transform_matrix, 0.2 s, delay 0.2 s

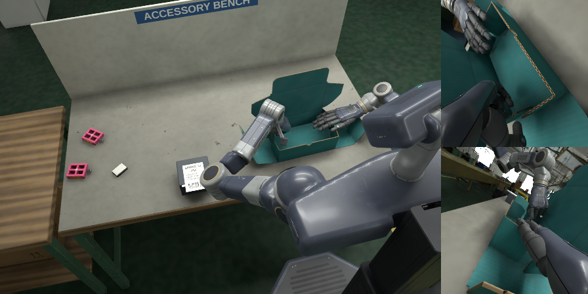R 504 -140 15, -14 40 -91, 4 92 40, 27, tips 49 106 74, 26 143 97, 4 153 102, -17 145 97, -40 122 85. L 539 117 49, 29 36 -89, -21 93 31, 17, tips 17 -24 107, 17 -69 107, 7 -44 72, -10 -41 62, -22 -40 57. Base. Camera -312 444 1172, 60 -8 -79, -22 -97 -6
right matrix: -0.990 0.036 -0.140 0.504 -0.022 0.917 0.397 -0.140 0.143 0.396 -0.907 0.015; gripper: 0.027; thumb: 0.049 0.106 0.074; index: 0.026 0.143 0.097; middle: 0.004 0.153 0.102; ring: -0.017 0.145 0.097; little: -0.040 0.122 0.085
left matrix: -0.935 -0.210 0.288 0.539 -0.097 0.927 0.361 0.117 -0.343 0.310 -0.887 0.049; gripper: 0.017; thumb: 0.017 -0.024 0.107; index: 0.017 -0.069 0.107; middle: 0.007 -0.044 0.072; ring: -0.010 -0.041 0.062; little: -0.022 -0.040 0.057
base: 0.000 0.000 0.000

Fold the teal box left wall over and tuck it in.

right matrix: -0.986 0.043 -0.159 0.500 -0.021 0.925 0.379 -0.141 0.164 0.377 -0.912 0.004; gripper: 0.030; thumb: 0.052 0.103 0.077; little: -0.040 0.119 0.089
left matrix: -0.939 -0.198 0.281 0.534 -0.100 0.940 0.327 0.129 -0.329 0.279 -0.902 0.094; gripper: 0.024; thumb: 0.016 -0.019 0.107; index: 0.016 -0.074 0.107; middle: 0.007 -0.043 0.073; ring: -0.010 -0.041 0.065; little: -0.021 -0.040 0.059
